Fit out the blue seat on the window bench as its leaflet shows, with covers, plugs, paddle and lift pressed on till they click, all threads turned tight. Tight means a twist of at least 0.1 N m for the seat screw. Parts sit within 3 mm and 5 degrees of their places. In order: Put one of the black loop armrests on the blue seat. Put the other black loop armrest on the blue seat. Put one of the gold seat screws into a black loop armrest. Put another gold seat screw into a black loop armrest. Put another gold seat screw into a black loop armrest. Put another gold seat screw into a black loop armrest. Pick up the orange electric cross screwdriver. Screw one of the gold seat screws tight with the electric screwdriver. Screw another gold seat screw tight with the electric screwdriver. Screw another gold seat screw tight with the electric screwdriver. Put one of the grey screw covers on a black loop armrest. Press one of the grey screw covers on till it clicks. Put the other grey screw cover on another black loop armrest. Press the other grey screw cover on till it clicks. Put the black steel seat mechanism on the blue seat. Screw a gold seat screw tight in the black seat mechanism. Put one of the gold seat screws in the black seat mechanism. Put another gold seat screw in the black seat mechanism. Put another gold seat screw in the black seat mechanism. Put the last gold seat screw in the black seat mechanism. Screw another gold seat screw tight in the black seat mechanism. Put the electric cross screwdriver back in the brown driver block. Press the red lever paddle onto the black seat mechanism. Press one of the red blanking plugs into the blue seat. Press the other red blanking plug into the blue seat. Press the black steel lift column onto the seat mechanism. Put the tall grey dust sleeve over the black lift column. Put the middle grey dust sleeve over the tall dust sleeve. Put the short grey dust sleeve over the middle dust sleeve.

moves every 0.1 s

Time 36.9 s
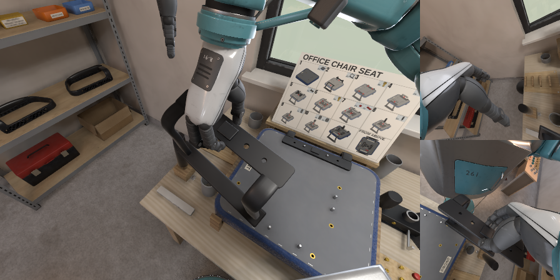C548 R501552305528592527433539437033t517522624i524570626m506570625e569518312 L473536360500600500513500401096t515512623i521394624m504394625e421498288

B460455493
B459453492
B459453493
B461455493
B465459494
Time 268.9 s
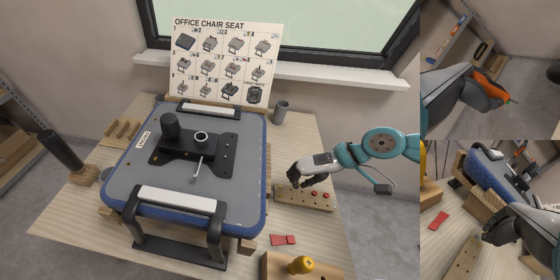C548 R560617316501600501403501522004t515537624i523556625m506555625e625540263 L329584338495600497582502443035t522479624i523428626m507431625e368552256

R474451494
R471453495
R466456496
R461460497
R457464499e486488531
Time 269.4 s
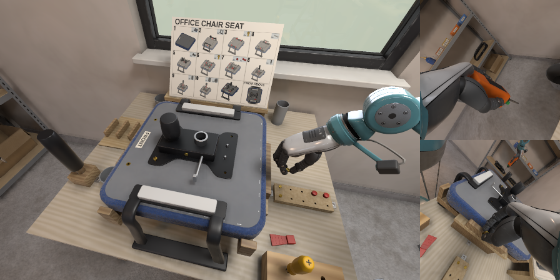C548 R542593314501600501403501522004t515537624i523556625m506555625e624537267 L329584338495600497582502443035t522479624i523428626m507431625e368552256

R453470501e480485538
R450477503e473485543
R447487504e467486545
R445496505
R450508503
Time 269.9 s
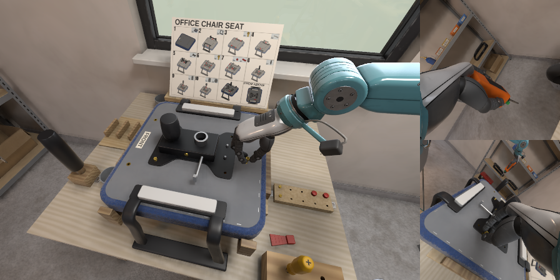C548 R515586316501600500402501522004t515537624i523556625m506555625e609530290 L329584338495600497582502443035t522479624i523428626m507431625e368552256

R460519502
R475523501
R490519500
R498512499
R501506500
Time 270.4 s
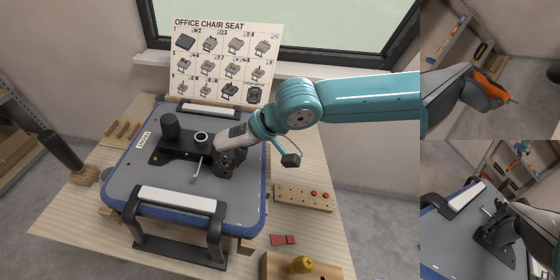C548 R506595317501600500403501522004t515537624i523556625m506555625e599533299 L329584338495600497582502443035t522479624i523428626m507431625e368552256

R501502500
hold
hold
R500502500
R500504501
R499505501
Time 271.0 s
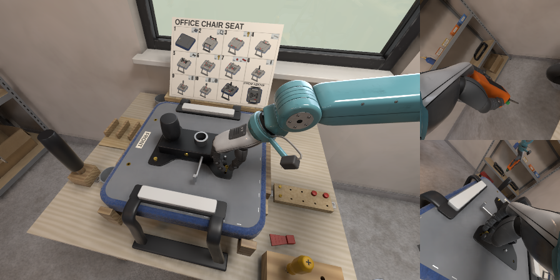C548 R506596317501600500403500522004t515537624i523556625m506555625e599534299 L329584338495600497582502443035t522479624i523428626m507431625e368552256

R499505500
R500503500
hold
hold
hold
R500502500
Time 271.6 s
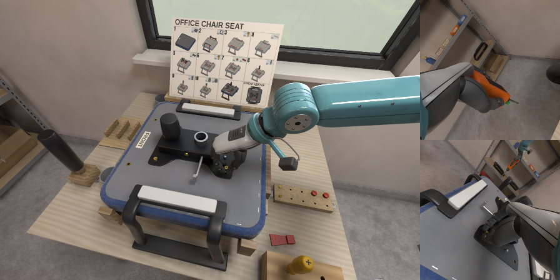C548 R506597317501600500403500522004t515537624i523556625m506555625e599534299 L329584338495600497582502443035t522479624i523428626m507431625e368552256

R500504500
R500506499
R500505499
hold
R501501500
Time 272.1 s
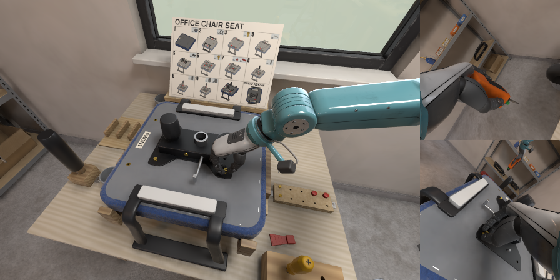C548 R506599317501600500403500522004t515537624i523556625m506555625e599536300 L329584338495600497582502443035t522479624i523428626m507431625e368552256

hold
R500500500
Lt501458483m498519493
hold
hold
hold
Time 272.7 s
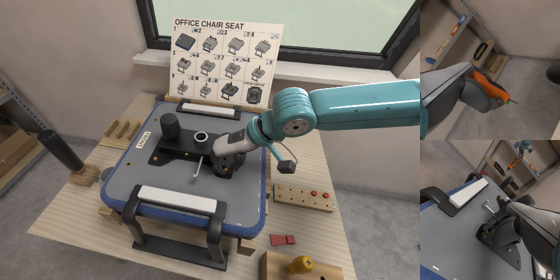C548 R506599317501600500403500522004t515537624i523556625m506555625e599536300 L329584338495600497582502443035t522479624i522428626m506431625e368552256

Ri500499500
Rt500501500m500499500
Rt500499500i500500499m500501500
Ri500501500
Rt500498500i500502500m500502500
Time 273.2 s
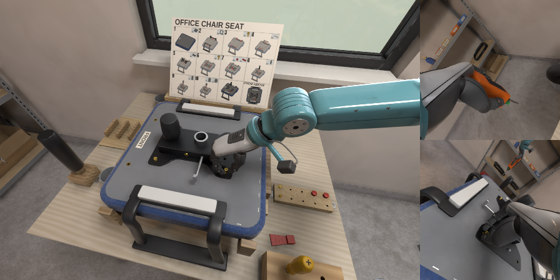C548 R506599317501600500403500522006t515535625i524557625m506556626e599536300 L329584338495600497582502443035t522479624i522428626m506431625e368552256

Rt500498500i500503500m500503500
Rt500496500i500504500m500504500
Rt500492500i500509500m500509500
Ri500508500m500509500
Rm500506500
